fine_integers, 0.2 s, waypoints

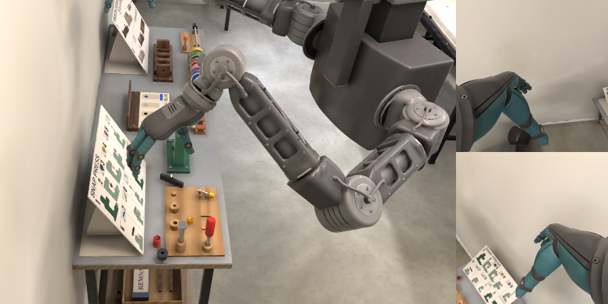R 551 -318 713, 0 0 -100, 100 0 0, 72, tips 15 -12 123, 15 105 124, 6 44 75, -10 40 67. L 633 160 642, 0 0 -100, -100 0 0, 96, tips 15 12 123, 21 -106 124, 4 -106 125, -13 -107 122. Base. Camera 911 862 1319, -39 -65 -65, -90 42 12
55096,-31834,71333,22209,22218,-1,7180,1514,-1233,12298,1518,10542,12369,591,4350,7473,-1034,4034,6673,63332,15951,64184,22214,-22212,2,9600,1505,1197,12309,2111,-10564,12424,397,-10618,12530,-1255,-10691,12154,0,0,0

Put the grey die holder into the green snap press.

55126,-31684,71235,22268,22278,35,7174,1492,-1200,12307,1505,10568,12417,598,4331,7440,-1049,4046,6692,63332,15955,64201,22215,-22211,1,9600,1503,1196,12309,2112,-10564,12424,397,-10617,12530,-1256,-10692,12154,-23,9,-2
